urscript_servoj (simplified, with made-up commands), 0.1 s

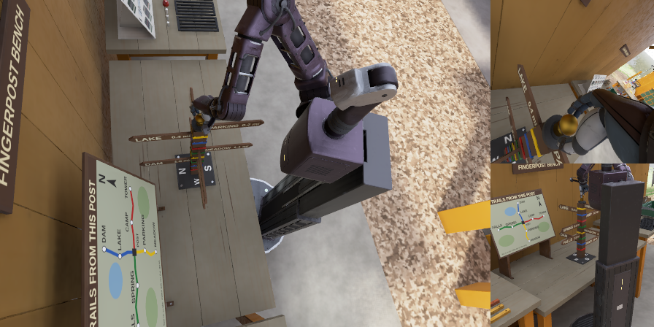R joints 138 9 -133 130 89 -69 146, 403 -63 513, 0 -1 -100, 77 -64 0, 40, tips 12 13 104, 20 66 105, 5 66 105, -8 35 53, -18 33 49. Torso joints 850. Base. Camera 349 396 1303, -13 -39 -91, -97 -15 20
servoj([2.4141, 0.1585, -2.3223, 2.2718, 1.5582, -1.2032, 2.5479])
rq_move(127)
set_thumb([0.012, 0.013, 0.104])
set_index([0.020, 0.066, 0.105])
set_middle([0.005, 0.066, 0.105])
set_ring([-0.008, 0.035, 0.053])
set_little([-0.018, 0.033, 0.049])
set_torso([0.850])
set_base([0.000, 0.000, 0.0000])

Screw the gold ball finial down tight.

servoj([2.4068, 0.2677, -2.3219, 2.3680, 1.3388, -1.1479, 2.3984])
rq_move(158)
set_thumb([0.013, 0.018, 0.104])
set_index([0.020, 0.061, 0.105])
set_middle([0.005, 0.061, 0.105])
set_ring([-0.008, 0.034, 0.056])
set_little([-0.018, 0.033, 0.050])
set_base([0.000, 0.000, 0.0001])
